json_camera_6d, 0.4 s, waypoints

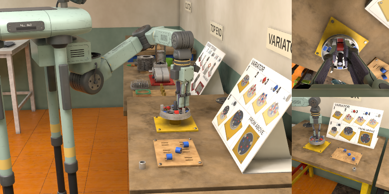R 142 19 1500, 1 96 30, 55 24 -80, 17. Base. Camera 555, -1 -96 -30
{"arm": {"position": [0.142, 0.019, 1.500], "rotation": [0.834, -0.173, 0.523, 0.551, 0.240, -0.799], "gripper": 0.017}, "base": [0.000, 0.000, 0.000]}

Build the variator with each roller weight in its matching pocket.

{"arm": {"position": [0.142, 0.025, 1.502], "rotation": [0.835, -0.173, 0.523, 0.550, 0.240, -0.800], "gripper": 0.013}, "base": [0.000, 0.000, 0.000]}
